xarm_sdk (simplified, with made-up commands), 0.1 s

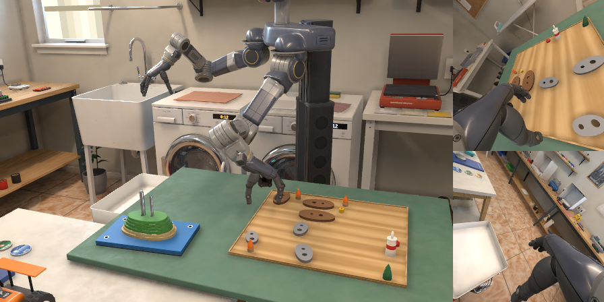R 541 -174 278, 0 0 -100, 100 0 0, 96, tips 15 -12 123, 21 106 124, 4 106 125, -13 107 122, -28 104 102. L 293 596 87, 1 -3 -100, 100 -3 1, 73, tips 15 -3 124, 24 -91 125, 7 -90 125, -10 -40 66, -22 -39 59. Base. Camera 640 1748 657, -19 -93 -33, -98 21 -3
right.set_servo_cartesian([540.7, -174.4, 277.6, -179.8, 0.0, 90.0])
right.set_gripper_position(850)
right.move_thumb(14.9, -12.0, 123.1)
right.move_index(21.1, 105.6, 124.2)
right.move_middle(3.9, 106.3, 125.3)
right.move_ring(-12.5, 106.7, 121.6)
right.move_little(-28.1, 104.3, 102.2)
left.set_servo_cartesian([293.2, 596.5, 86.7, 179.5, 1.9, 88.3])
left.set_gripper_position(644)
left.move_thumb(15.0, -2.9, 124.3)
left.move_index(24.2, -90.9, 125.4)
left.move_middle(6.6, -90.4, 125.3)
left.move_ring(-9.6, -39.9, 66.3)
left.move_little(-21.7, -39.5, 59.2)
base.move(0.0, 0.0, 0.0)

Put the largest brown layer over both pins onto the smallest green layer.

right.set_servo_cartesian([541.0, -174.5, 277.9, -179.9, 0.0, 90.0])
left.set_servo_cartesian([246.3, 598.2, 83.1, 180.1, 2.1, 104.8])
left.set_gripper_position(647)
left.move_thumb(15.8, -3.0, 124.3)
left.move_index(24.2, -90.8, 125.4)
left.move_middle(6.6, -90.7, 125.3)
left.move_ring(-9.9, -40.0, 65.9)
left.move_little(-21.5, -39.4, 59.2)
base.move(0.1, -0.1, 0.0)
